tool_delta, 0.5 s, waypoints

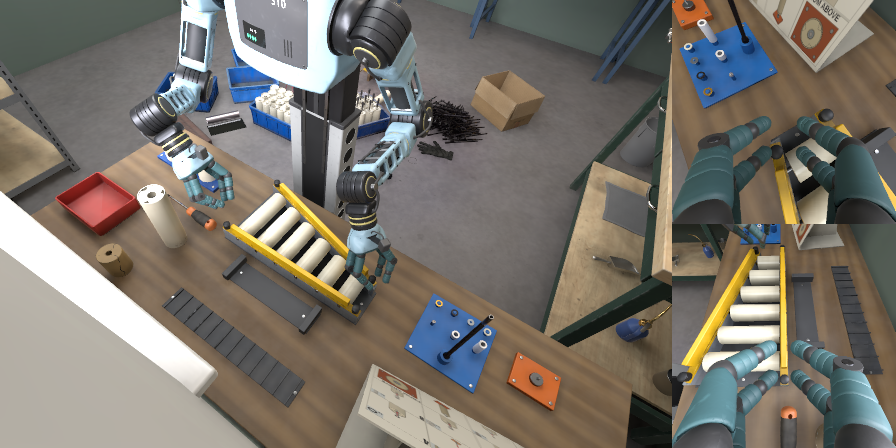R -228 624 524, 55 75 -37, -56 0 -83, 13, tips 19 -15 131, 19 15 131, -19 15 131, -19 -15 131. L 135 697 369, 25 82 -52, -90 0 -43, 26, tips 19 21 131, 19 -21 131, -19 -21 131, -19 22 131. Base. Camera 1555, 6 80 60, 100 -7 0

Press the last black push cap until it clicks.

R500500500500500500501t500500500i500500500m500500500r500500500 L492511511500500500499t500500500i500500500m500500500r500500500
